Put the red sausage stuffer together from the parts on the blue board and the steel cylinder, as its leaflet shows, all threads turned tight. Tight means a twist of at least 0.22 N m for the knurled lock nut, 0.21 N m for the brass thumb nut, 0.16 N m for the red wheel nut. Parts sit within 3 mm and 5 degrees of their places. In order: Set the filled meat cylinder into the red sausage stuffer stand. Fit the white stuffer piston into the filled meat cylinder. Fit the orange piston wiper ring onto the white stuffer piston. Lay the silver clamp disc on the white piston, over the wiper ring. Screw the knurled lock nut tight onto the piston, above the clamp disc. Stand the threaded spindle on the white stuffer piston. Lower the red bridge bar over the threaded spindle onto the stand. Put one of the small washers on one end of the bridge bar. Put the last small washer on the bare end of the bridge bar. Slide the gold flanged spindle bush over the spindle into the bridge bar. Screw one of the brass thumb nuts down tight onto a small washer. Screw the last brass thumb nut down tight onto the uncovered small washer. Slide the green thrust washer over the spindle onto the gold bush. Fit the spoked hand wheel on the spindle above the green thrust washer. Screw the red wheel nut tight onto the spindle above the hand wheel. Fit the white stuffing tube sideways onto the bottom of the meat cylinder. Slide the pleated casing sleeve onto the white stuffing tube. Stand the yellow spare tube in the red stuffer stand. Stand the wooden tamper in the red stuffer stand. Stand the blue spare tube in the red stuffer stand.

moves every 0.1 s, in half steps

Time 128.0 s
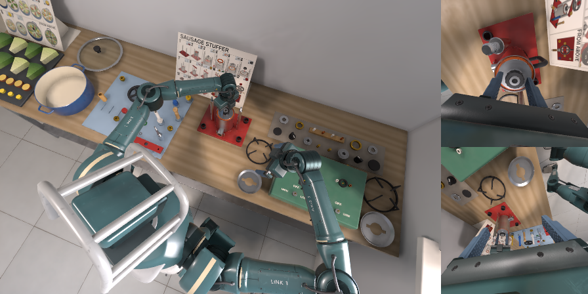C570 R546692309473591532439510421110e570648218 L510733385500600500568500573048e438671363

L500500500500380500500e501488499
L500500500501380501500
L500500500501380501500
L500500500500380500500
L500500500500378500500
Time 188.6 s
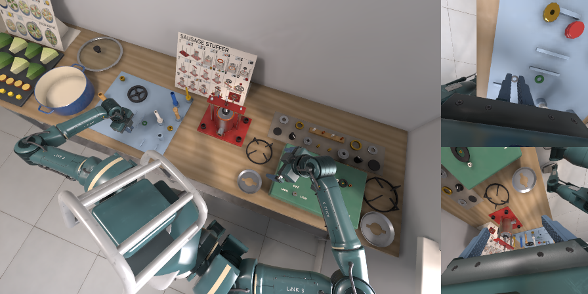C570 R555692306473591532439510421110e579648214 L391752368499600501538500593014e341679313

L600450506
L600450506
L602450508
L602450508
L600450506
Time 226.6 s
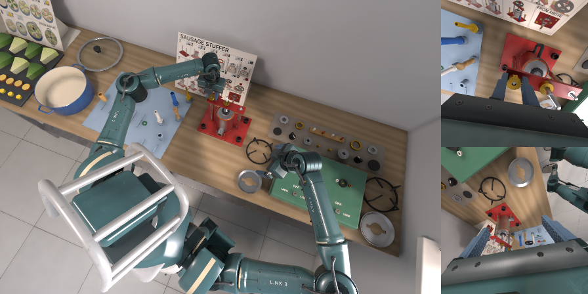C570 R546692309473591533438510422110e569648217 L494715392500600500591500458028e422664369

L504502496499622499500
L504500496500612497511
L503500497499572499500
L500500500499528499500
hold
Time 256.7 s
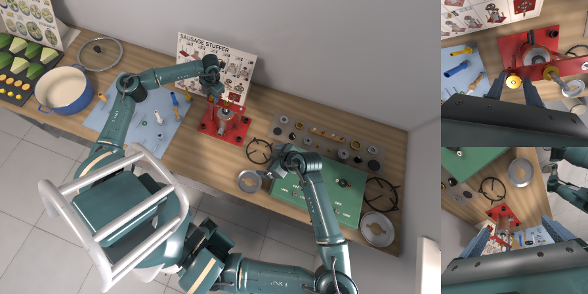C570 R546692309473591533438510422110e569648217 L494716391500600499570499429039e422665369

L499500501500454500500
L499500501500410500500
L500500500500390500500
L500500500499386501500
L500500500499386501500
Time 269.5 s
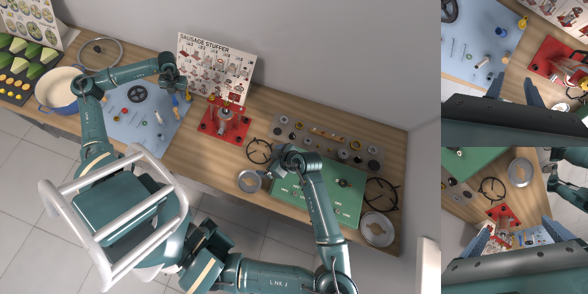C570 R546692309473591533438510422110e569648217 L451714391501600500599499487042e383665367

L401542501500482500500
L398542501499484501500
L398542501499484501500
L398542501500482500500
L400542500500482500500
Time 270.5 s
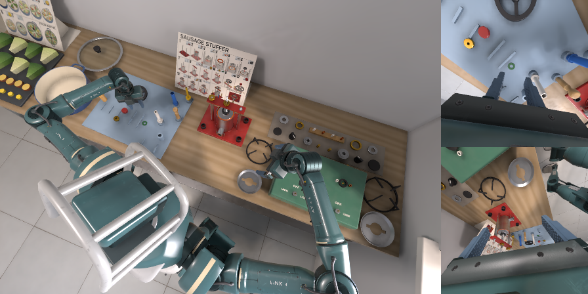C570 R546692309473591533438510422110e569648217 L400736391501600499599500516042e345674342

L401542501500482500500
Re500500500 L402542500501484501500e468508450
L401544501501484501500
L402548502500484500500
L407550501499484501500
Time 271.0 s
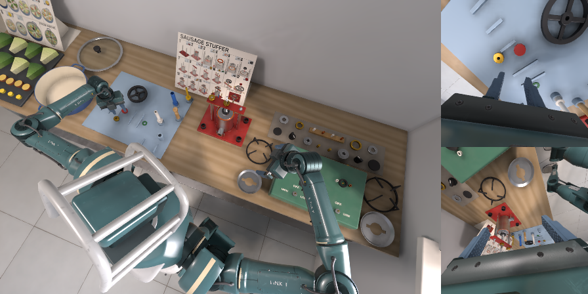C570 R546692309473591533438510422110e569648217 L371749391500600499594500533042e336675329

L425550500500486500500
L443550499500490500500
L469532499501494501500
L490510501
hold
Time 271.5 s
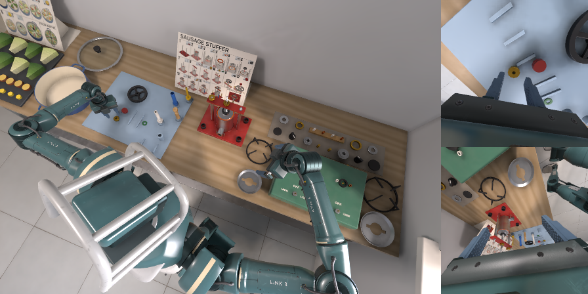C570 R546692309473591533438510422110e569648217 L361757391500600500592500539042e335675327

hold
L500500500
hold
L500510500
L499526499
L499538499e506506506
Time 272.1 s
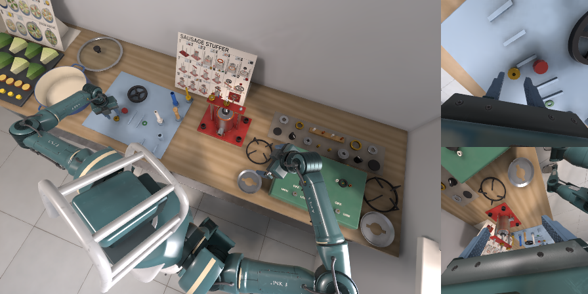C570 R546692309473591533438510422110e569648217 L361760391500600500592500539042e336675327

L499542499
L500538500503500500500
L501530499
L500518500
L500508500
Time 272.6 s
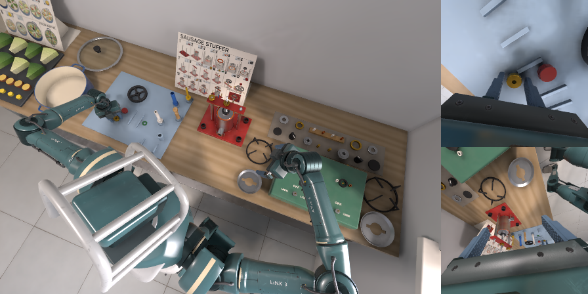C570 R546692309473591533438510422110e569648217 L361768391500600501592500539042e337676330

hold
hold
L500498500500500500460
L500498500500500500460
L500500500500500500460
hold
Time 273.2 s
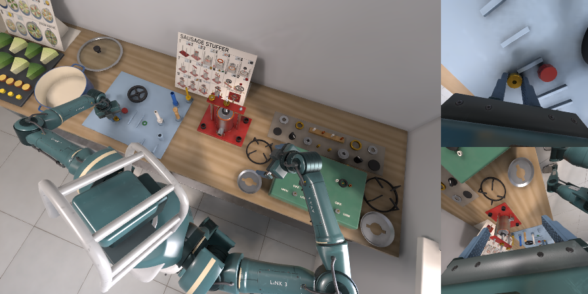C570 R546692309473591533438510422110e569648217 L361768391500600501592500539029e337676330

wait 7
L501502501
hold
hold
hold
L500482500
L500464500
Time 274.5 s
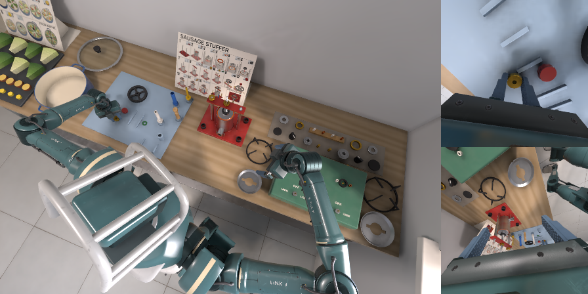C570 R546692309473591533438510422110e569648217 L361768391500600501592500539028e337676330

L500466500
L500480500
hold
L500498500
hold
hold
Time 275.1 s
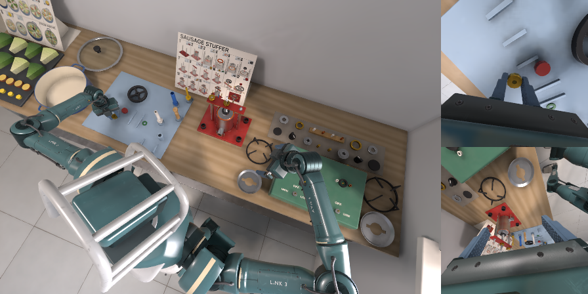C570 R546692309473591533438510422110e569648217 L361762391500600501592500539028e336675328

B501498500
B502491500
B505483500
B506478500
B506479500
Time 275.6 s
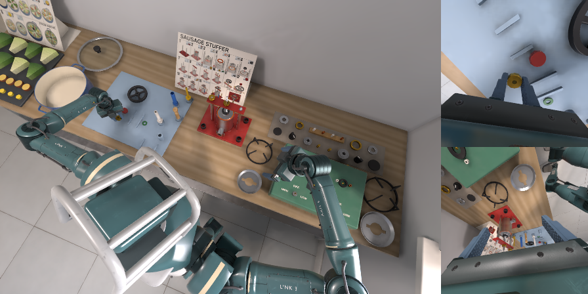C570 R553692306473591533438510422110e575648215 L368762388500600501592500539028e342675325

B504485500
hold
hold
hold
hold
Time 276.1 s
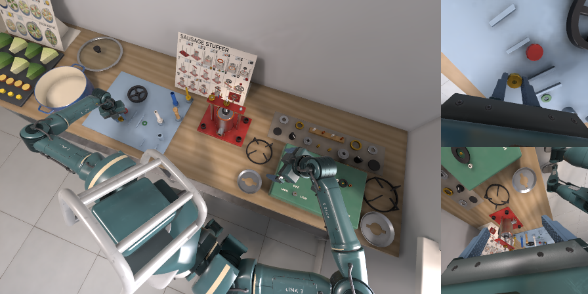C570 R555692305473591533438510422110e579648213 L370762387500600501592500539028e345675324

hold
hold
hold
L506478500500496500500
L517454497500488500500
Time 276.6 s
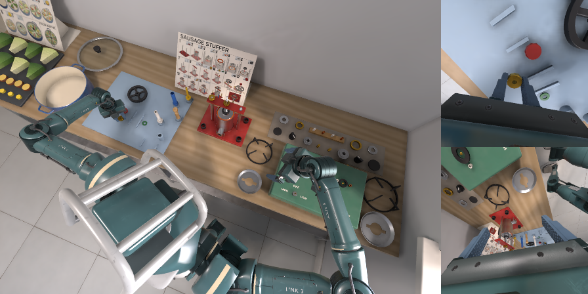C570 R555692305473591533438510422110e579648213 L370761387500600501592500540028e345675323

L541440497500472500500
L565436496500456500500
L585438496500444500500
L592444495499438499500
L595450495499436499500
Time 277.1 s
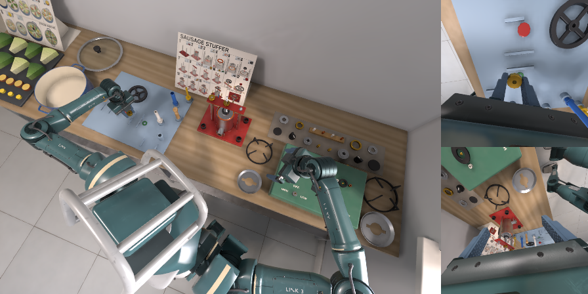C570 R556692305473591533438510422110e579648213 L391743386500600501564500577028e346675326

L596454493500434500500
L599456493500432500500
L599456493500432500500
L599456493500432497500
L599456493500432497500
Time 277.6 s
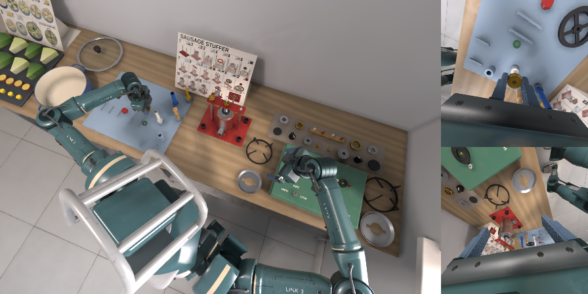C570 R556692305473591533438510422110e579648213 L417731384500600501508499600028e355674339

L598456495500432500500
Re500500500 L598458495500432500500e561486558
L598458495500432500500
L598456495501432499500
L599458493500434497500
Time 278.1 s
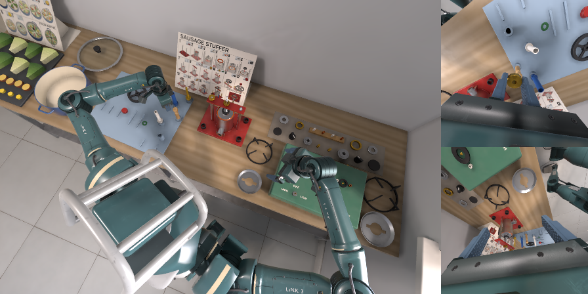C570 R556692305473591533438510422110e579648213 L443720383499600501448499586028e372671354

L598458495501434499500
L599456493500432500500
L599456493500432500500
L598456492499434499500e589468526
L598456492501434499500
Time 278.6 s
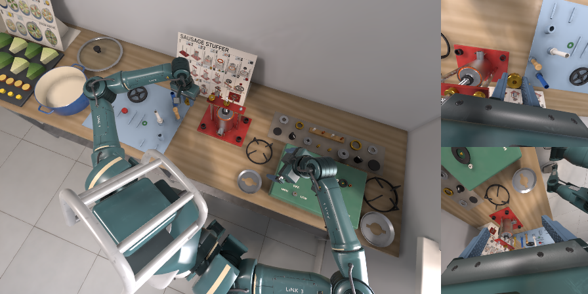C570 R556692305473591533438510422110e579648213 L467710381499600500411500546028e395665364

L598456495501432499500
L598458495501432499500
L599458493500434500500
L599456493500434500500
L599458493501432499500
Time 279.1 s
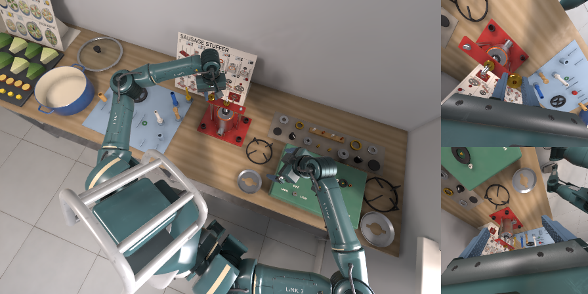C570 R556692305473591533438510422110e579648213 L493698380499600500401499486028e422657365

L598462492501432499500
L596472493501434499500
L598484495500434500500
L592512495500438500500
L582540496501444499500
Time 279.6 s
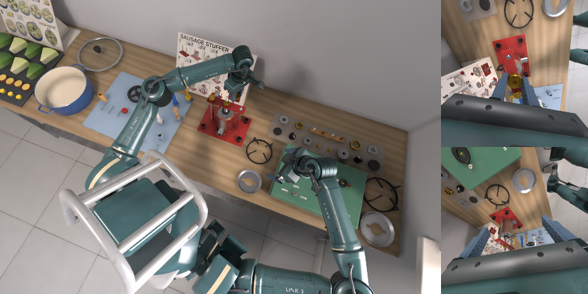C570 R556692305473591533438510422110e579648213 L519693378499600499427499432028e450653356

L552562500501464499500
L524568502501482499500
L506546503
hold
L500502500
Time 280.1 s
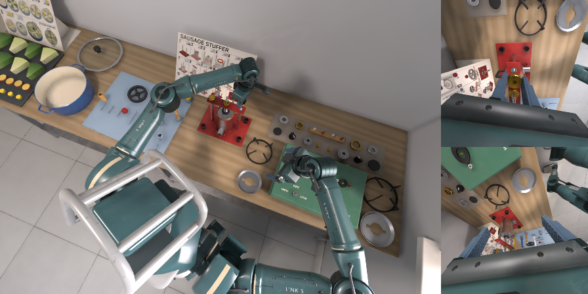C570 R555692305473591533438510422110e579648213 L526705378500600500440500420028e456659354

hold
L499504501
L500518503
L500532503499500501500
L501530501
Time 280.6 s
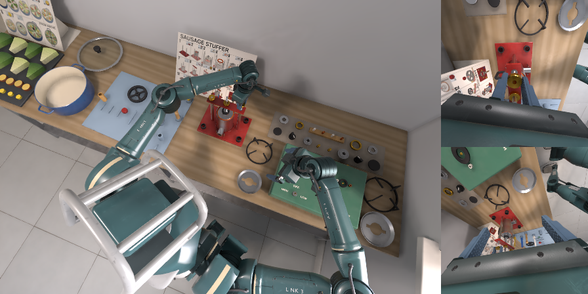C570 R556692305473591533438510422110e579648213 L526709378499600500440499420028e456660354

L501520501
L501512499
L501508499
L503504497
L503504497
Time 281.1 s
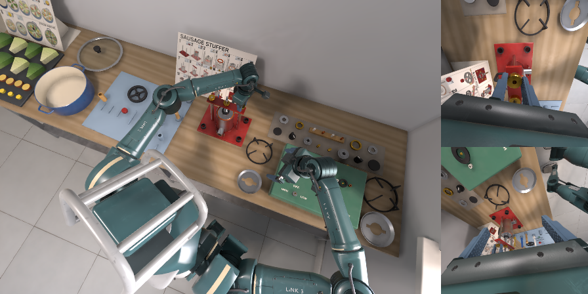C570 R556692305473591533438510422110e579648213 L527712378499600500440499420028e456662354

L501504499
L500506500
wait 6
L500498500
hold
hold
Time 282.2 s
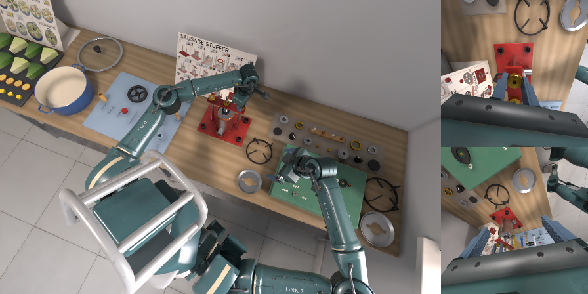C570 R556692305473591533438510422110e579648213 L527713378499600500440499420028e456663355

hold
L500504500
L500508500
L500512500
L500510500500508500500
L500506500500548500500
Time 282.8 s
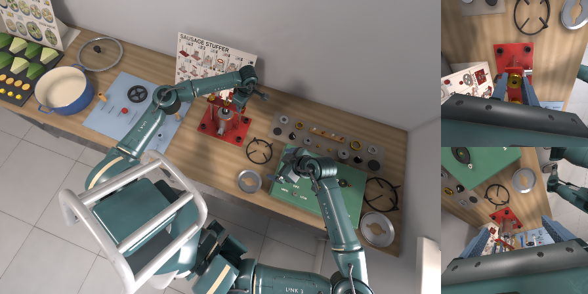C570 R555692305473591533438510422110e579648213 L527714378500600500435499424028e456663355

L500504500500590500500
L500504500500612500500
L500504500500618500500
L500504500500620500500
L501504501497618500500
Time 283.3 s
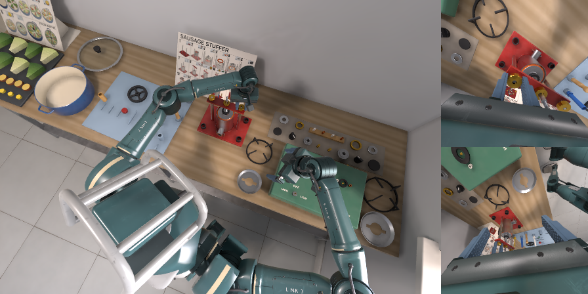C570 R555692305473591533438510422110e579648213 L527715378499600500401499516028e456664355

L503504500497618500500
L501504501500618500500
L503504500500618500500
L503504500499618499500
L503504500499618499500
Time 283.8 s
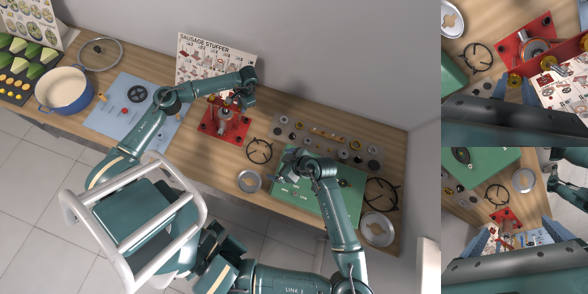C570 R555692305473591533438510422110e579648213 L527715378499600500466499594028e456665355

L503504500499618499500
L503504500499618499500
L503504500499620499500
L503504500497618500500
L503504500497618500500
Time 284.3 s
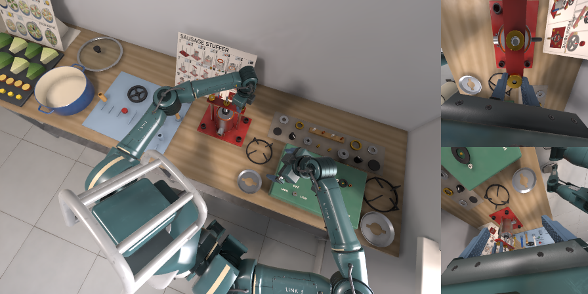C570 R555692305473591533438510422110e579648213 L527715378499600501558500582028e456665355

L503504500497618500500
L503504500497618500500
L501504499497620500500
L501504499500620500500
L501504499500618500500
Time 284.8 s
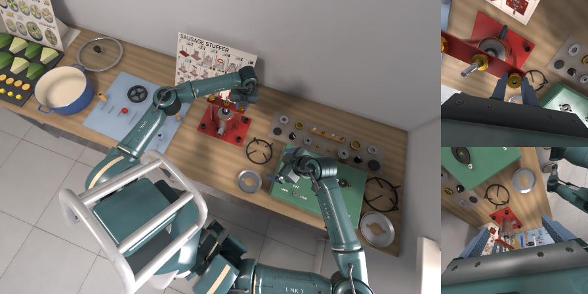C570 R555692305473591533438510422110e579648213 L527715378500600501597500477028e455666355

L501502499499618501500
L501502499499618501500
L501502499497612500511
L501502499499572501500
hold
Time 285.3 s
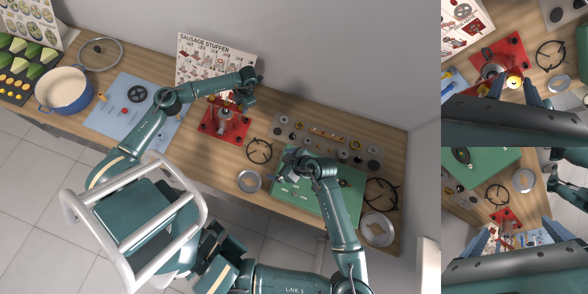C570 R556692305473591533438510422110e579648213 L527715378499600500547500412039e456667355

L500500500500504500500
L500498500500492500500
L500500500500450500500
L500500500500406500500
L499500501500384500500
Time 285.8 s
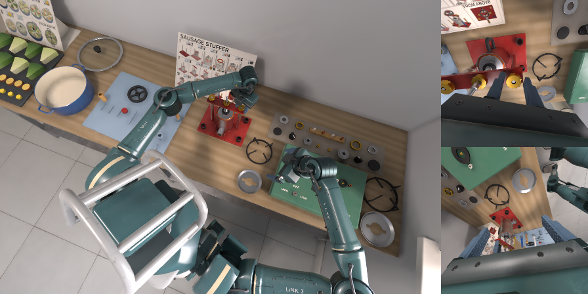C570 R556692305473591533438510422110e579648213 L527715378500600500581500441039e456666355

L499500501501380501500
L500500500501378501500
L501500499503380500500
L500500500501380499500
L499500501500378500500e497492500
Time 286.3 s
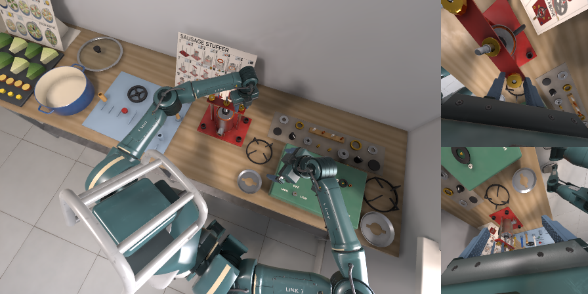C570 R556692305473591533438510422110e579648213 L527715378500600501593500536039e456666355

L500500500500378500500
L501500499501380501500
L500500500501380501500
L500500500501380499500
L500500500501378499500
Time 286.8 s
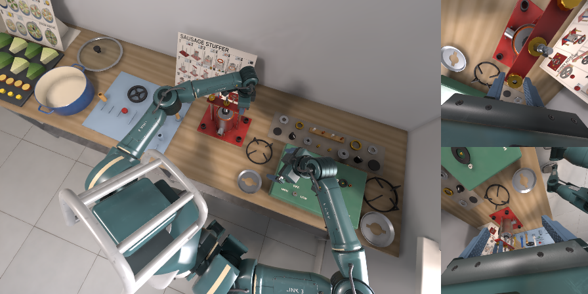C570 R556692305473591533438510422110e579648213 L527715378499600500509500600039e456665355

L500500500500380500500
L500500500501378501500
L500500500501380501500
L500498500500380500500
L500500500501378499500
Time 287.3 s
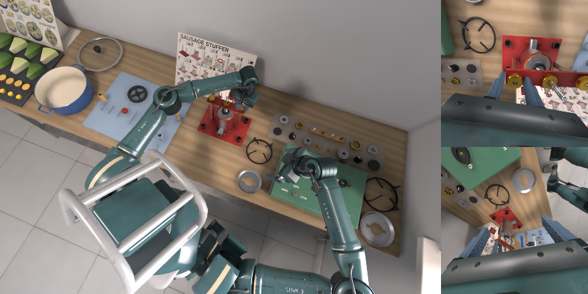C570 R556692305473591533438510422110e579648213 L527715378499600500410499543039e456664355

L500500500501380501500
L500500500501380501500
L500500500500378500500
L500500500500378500500
L500500500500380500500
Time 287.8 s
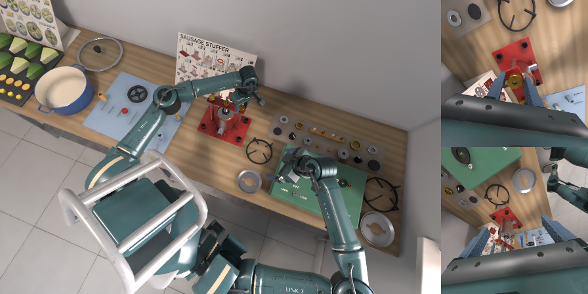C570 R555692305473591533438510422110e579648213 L527715378500600500421499438039e456664355

L500500500501380501500
L500500500501380501500
L500500500500386500461
L500500500500428500500
L500500500500472500500
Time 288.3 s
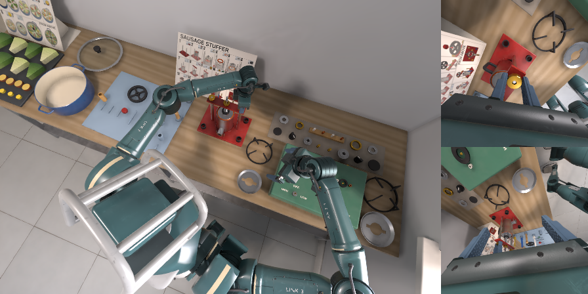C570 R556692305473591533438510422110e579648213 L527715378500600500495500400030e456663355

hold
hold
hold
L500500500500550500500
L500502500500600500500
L500502500500620500500
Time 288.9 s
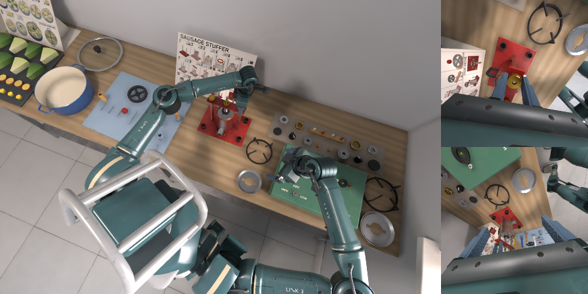C570 R556692305473591533438510422110e579648213 L527715378499600500463500407029e456664355

L500502500500620500500
L500502500499620499500
L500502500497620500500
L500502500499622501500
L501502501500620500500
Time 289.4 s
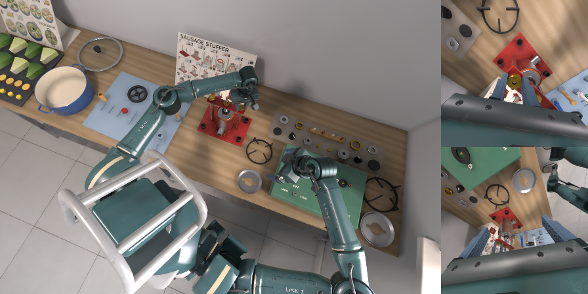C570 R555692305473591533438510422110e579648213 L527715378499600500402499481029e456664355

L501502501500620500500
L501502501500620500500
L501502501497622500500
L503502500497622500500
L503502500500620500500
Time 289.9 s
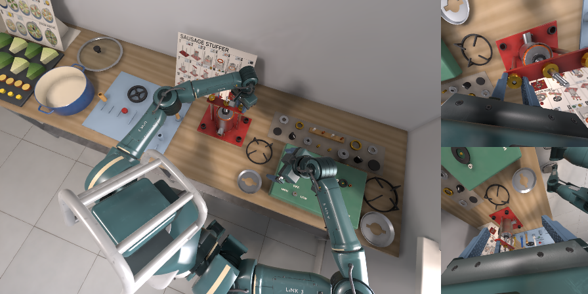C570 R555692305473591533438510422110e579648213 L526715378499600500448499585029e456665355

L503502500499622499500
L503502500499622499500
L503502500499620499500
L503502500497620500500
L504502499497622500500
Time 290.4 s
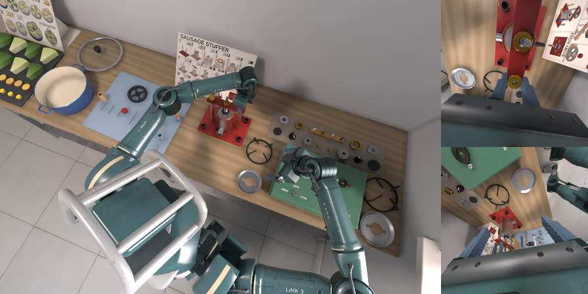C570 R555692305473591533438510422110e579648213 L526715378499600501553499585029e456666355

L504502499497620500500
L503502497497620500500
L503502497497622500500
L503502497497622500500
L501502499497622500500
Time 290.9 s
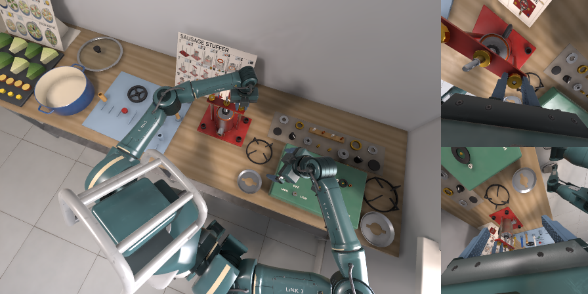C570 R555692305473591533438510422110e579648213 L527715378500600501600500490029e455666356

L501502499499620501500
L501500499499620501500
L501500499499614501510
L501500499500572500500
L501500499500528500500
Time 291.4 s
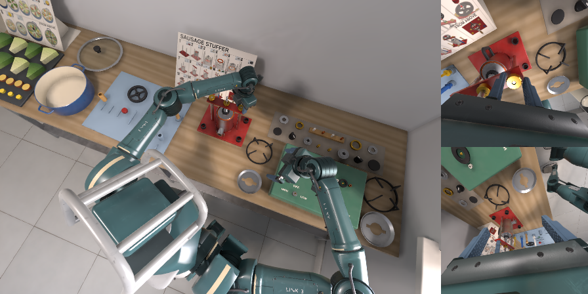C570 R556692305473591533438510422110e579648213 L527715378500600500549500413039e456667355

hold
L499500501499492501500
L499500501500450500500
L500500500500406500500
L500500500500384500500
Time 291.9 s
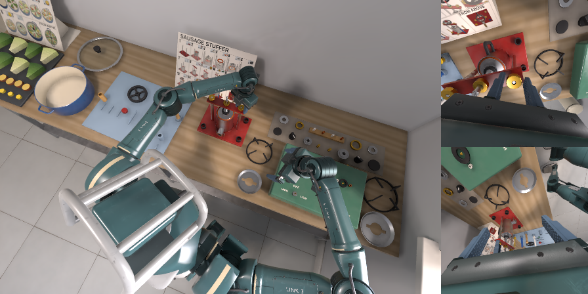C570 R556692305473591533438510422110e579648213 L527715378500600500566500425039e456667355

L500500500501378501500
L500500500501378501500
L500500500501380499500
L500500500501380499500
L499500501500380500500
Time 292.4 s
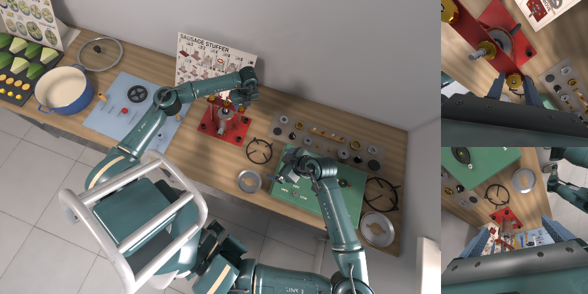C570 R556692305473591533438510422110e579648213 L527715378500600501593500536039e456666355

L500500500500378500500e501490499
L500500500501378501500
L501498499501380501500
L500498500500380500500
L500500500501380499500
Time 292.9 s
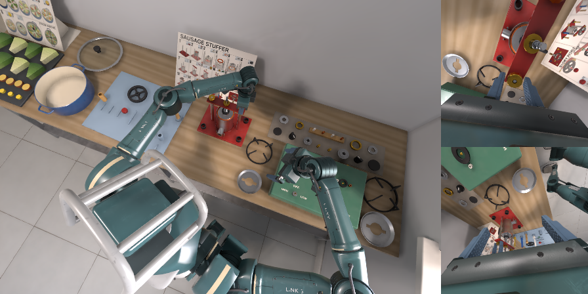C570 R556692305473591533438510422110e579648213 L527715378499600500510500600039e456665355

L500502500503378500500
L500500500501380501500
L500500500500380500500
L500500500500378500500
L499500499500378500500
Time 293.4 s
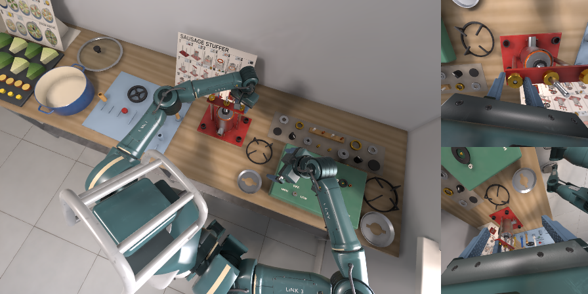C570 R556692305473591533438510422110e579648213 L527715378499600500415499552039e456664355

L499500499501380501500
L500500500501380501500
L500500500500380500500
L500500500501380499500
L500500500501378501500
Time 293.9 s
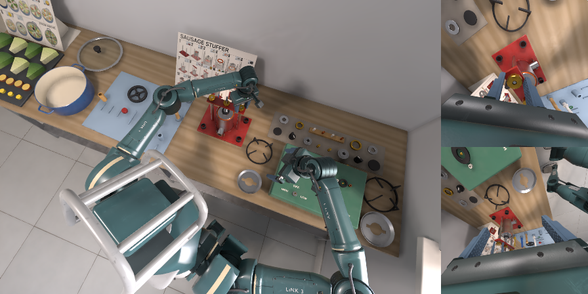C570 R556692305473591533438510422110e579648213 L527715378499600500409499458039e456664355

L500500500501378501500
L500500500500378500500
L500500500500388500461
L500500500500430500500
L500500500500472500500
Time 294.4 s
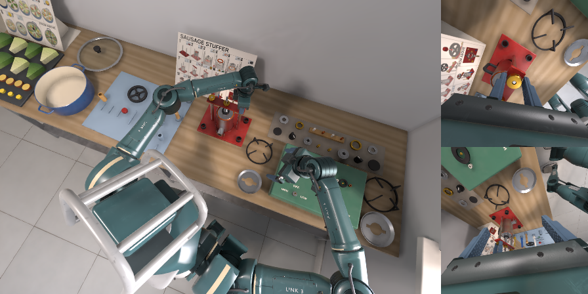C570 R555692305473591533438510422110e579648213 L527715378500600500494500400030e456663355

hold
hold
hold
L500500500500550500500
L500500500500600500500
